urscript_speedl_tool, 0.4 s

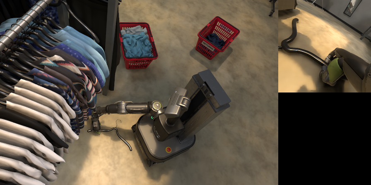R -24 1812 643, 24 97 0, 1 -1 -100, 5, tips 19 35 96, 22 61 97, 6 50 67, -12 47 60, -26 44 56. Camera 1812, 15 85 50, 98 -18 0

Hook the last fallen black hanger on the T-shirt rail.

speedl(in_tool([0.012, 0.000, -0.052, 0.00, 0.00, 0.00]), a=5)
rq_move(255)
set_thumb([-0.001, 0.000, 0.003])
set_index([0.003, -0.002, -0.002])
set_middle([0.000, 0.001, -0.006])
set_ring([0.000, 0.000, -0.007])
set_little([0.000, 0.000, -0.006])
